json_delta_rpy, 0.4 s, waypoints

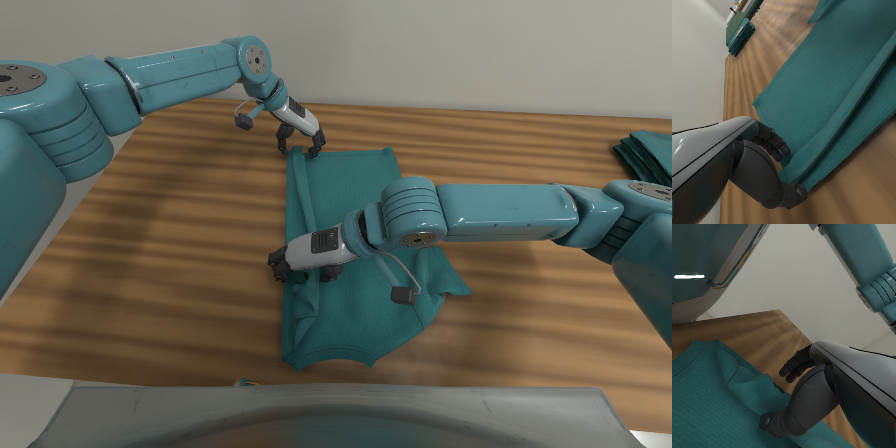R 327 53 45, 0 21 -98, 0 98 21, 58, tips 15 11 124, 21 83 125, 4 83 125. L 644 91 38, 12 21 -97, -11 97 20, 48, tips 16 -15 124, 21 -78 126, 4 -78 125. Base. Head 0 58. Camera 172 0 463, 53 0 -85, 0 -100 0

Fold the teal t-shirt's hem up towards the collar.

{"right": {"position": {"x": 7.7, "y": 9.5, "z": 5.1}, "rotation": {"roll": -14.9, "pitch": 0.0, "yaw": 0.0}, "thumb": {"thumb_x": 0.0, "thumb_y": -0.5, "thumb_z": -0.1}, "index": {"index_x": 0.0, "index_y": 0.2, "index_z": -0.2}, "middle": {"middle_x": 0.1, "middle_y": 0.0, "middle_z": 0.2}}, "left": {"position": {"x": -23.7, "y": -2.3, "z": 5.5}, "rotation": {"roll": -15.3, "pitch": 4.8, "yaw": -0.3}, "thumb": {"thumb_x": -0.2, "thumb_y": 0.5, "thumb_z": 0.2}, "index": {"index_x": 0.0, "index_y": 0.2, "index_z": 0.0}, "middle": {"middle_x": 0.0, "middle_y": 0.1, "middle_z": 0.0}}, "base": {"forward": 0.2, "left": 0.0, "turn_left": 0.0}}
